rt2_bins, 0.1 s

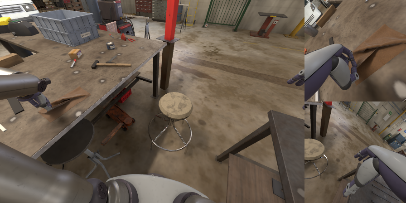R 353 -402 279, 0 0 -100, 93 -37 0, 106, tips 16 -12 136, 28 115 137, 5 116 138, -18 116 134. L 329 602 44, -9 -16 -98, -49 -85 18, 0, tips 17 -43 113, 23 -54 114, 6 -32 82, -11 -28 72. Camera 48 11 503, 67 10 -74, 15 -99 0

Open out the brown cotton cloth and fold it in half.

0 128 128 128 128 128 128 0 128 128 128 128 128 128 128 128 128 128 128 128 123 127 124 129 128 115 255 128 128 128 128 128 128 128 128 128 128 128 128
